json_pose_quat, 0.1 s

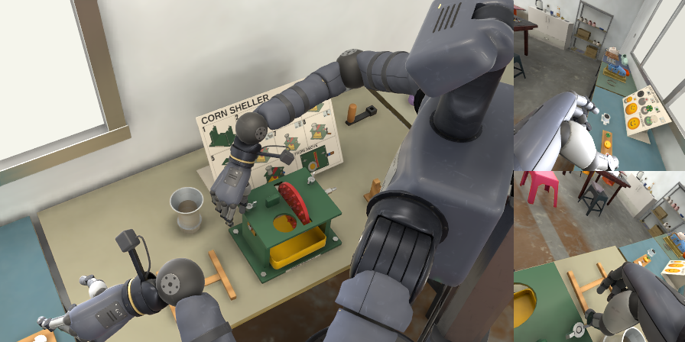R 445 2 975, -1 0 -100, 6 100 0, 16, tips 19 26 124, 15 72 125, 6 43 74, -10 40 66, -22 39 60. L 537 440 1220, 83 -15 -53, -18 -98 0, 51, tips 15 -2 125, 15 -93 125, 6 -44 74, -10 -40 66, -22 -39 60. Base. Camera 65 708 2071, 27 -59 -76, -90 -43 1
{"right": {"position": [0.445, 0.002, 0.975], "rotation": [0.004, -0.030, -1.000, -0.002], "gripper": 0.016, "thumb": [0.019, 0.026, 0.124], "index": [0.015, 0.072, 0.125], "middle": [0.006, 0.043, 0.074], "ring": [-0.010, 0.040, 0.066], "little": [-0.022, 0.039, 0.060]}, "left": {"position": [0.537, 0.440, 1.220], "rotation": [0.044, 0.872, -0.078, 0.481], "gripper": 0.051, "thumb": [0.015, -0.002, 0.125], "index": [0.015, -0.093, 0.125], "middle": [0.006, -0.044, 0.074], "ring": [-0.010, -0.040, 0.066], "little": [-0.022, -0.039, 0.060]}, "base": [0.000, 0.000, 0.000]}

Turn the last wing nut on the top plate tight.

{"right": {"position": [0.457, -0.012, 0.974], "rotation": [0.004, -0.078, -0.997, -0.002], "gripper": 0.017, "thumb": [0.014, 0.025, 0.124], "little": [-0.021, 0.039, 0.059]}, "left": {"position": [0.537, 0.439, 1.220], "gripper": 0.052, "index": [0.015, -0.092, 0.125], "middle": [0.006, -0.044, 0.075], "little": [-0.021, -0.039, 0.060]}}
